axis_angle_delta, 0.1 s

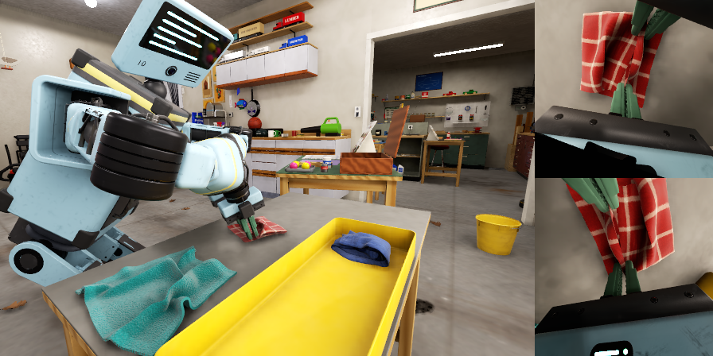R 426 -188 22, 27 22 -94, 90 28 33, 8. L 397 -97 32, 37 -5 -93, -88 -33 -34, 2. Base. Camera 395 -864 302, 11 98 -18, 99 -12 -2

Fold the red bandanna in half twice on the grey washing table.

right position: 0.1 0.1 0.9; rotation: 0.67 0.74 -0.02 0.7; gripper: 0.4
left position: 0.0 0.1 0.6; rotation: 0.90 0.31 0.30 1.7; gripper: 0.2
